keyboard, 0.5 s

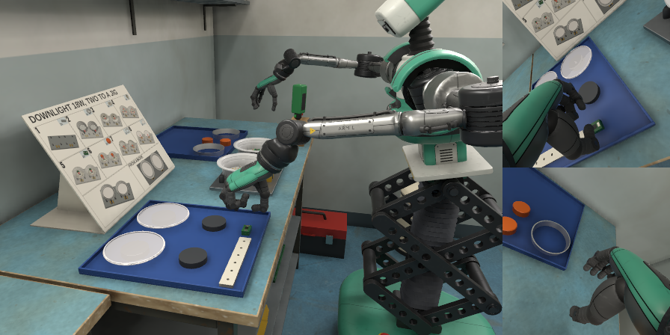R 55 328 1534, 0 100 1, -91 -1 41, 64, tips 15 7 124, 21 86 125, 4 87 125, -13 87 121, -27 89 109. L -13 398 749, 1 100 1, 98 -1 -20, 15, tips 18 -26 106, 17 -68 108, 6 -44 74, -10 -40 66, -21 -39 59. Base. Camera 1229, 0 36 93, 100 0 0

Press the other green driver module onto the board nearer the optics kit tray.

R> x1 L> a1 f9 s18 x1
